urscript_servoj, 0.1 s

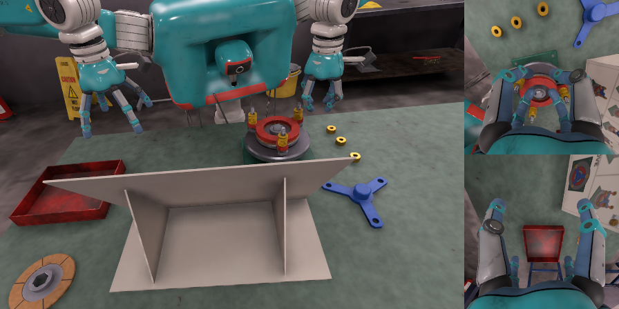R joints 106 97 -85 130 115 -89 115, 326 -339 224, -1 0 -100, 47 -88 -1, 126, tips 0 -73 123, 72 0 123, 0 72 123, -72 0 123. L joints 114 49 -95 110 -67 73 92, 401 114 173, 0 1 -100, 97 25 0, 38, tips 0 25 123, 26 0 123, 0 -26 123, -26 0 123. Torso joints 402. Base. Camera 854 -246 490, -74 21 -64, 34 94 -9
servoj([1.8508, 1.6858, -1.4908, 2.2603, 2.0047, -1.5521, 2.0154]) # right
rq_move(0) # right
set_thumb([0.000, -0.073, 0.123]) # right
set_index([0.072, 0.000, 0.123]) # right
set_middle([0.000, 0.072, 0.123]) # right
set_ring([-0.072, 0.000, 0.123]) # right
servoj([1.9823, 0.8628, -1.6656, 1.9209, -1.1760, 1.2766, 1.6012]) # left
rq_move(179) # left
set_thumb([0.000, 0.025, 0.123]) # left
set_index([0.026, 0.000, 0.123]) # left
set_middle([0.000, -0.026, 0.123]) # left
set_ring([-0.026, 0.000, 0.123]) # left
set_torso([0.402])
set_base([0.000, 0.000, 0.0000])

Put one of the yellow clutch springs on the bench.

servoj([1.8470, 1.6856, -1.4931, 2.2626, 2.0001, -1.5474, 2.0158]) # right
servoj([2.0278, 0.8687, -1.6729, 2.0896, -1.1754, 1.2166, 1.7528]) # left
set_torso([0.403])
set_base([0.000, 0.000, -0.0002])
